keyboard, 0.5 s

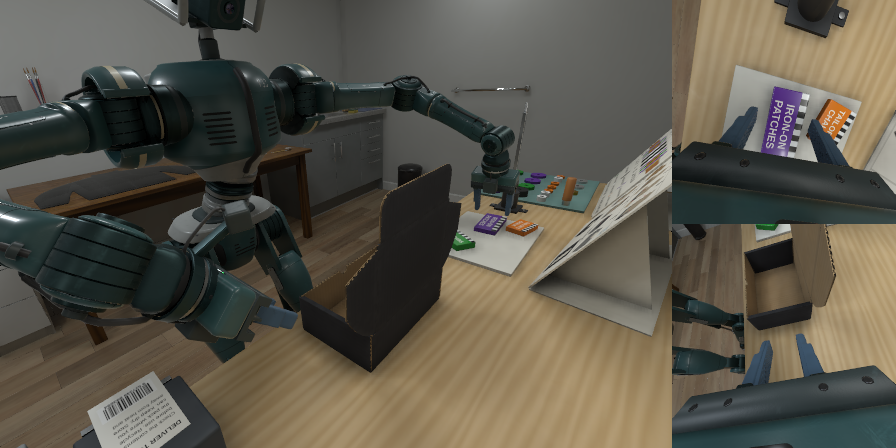R -92 266 327, 47 70 53, 75 0 -67, 34. L 434 364 867, 17 96 21, 77 0 -64, 72. Base. Camera 1224, -2 41 91, 100 5 0

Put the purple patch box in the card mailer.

L> a17 f13 s29 z8
